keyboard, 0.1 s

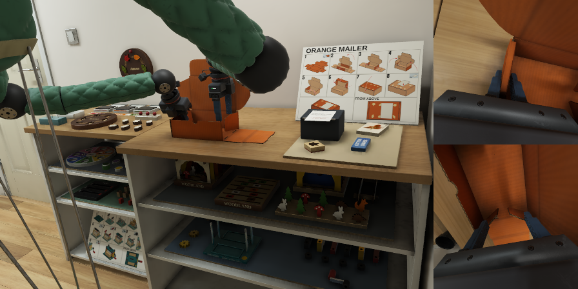R -4 321 1248, 1 100 2, 45 -2 89, 76. L -163 368 1337, 21 88 43, 89 1 -45, 19. Base. Camera 400, -3 33 94, 100 9 0

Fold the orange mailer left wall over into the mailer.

L> a1 r2 w1 i1 l1 x9
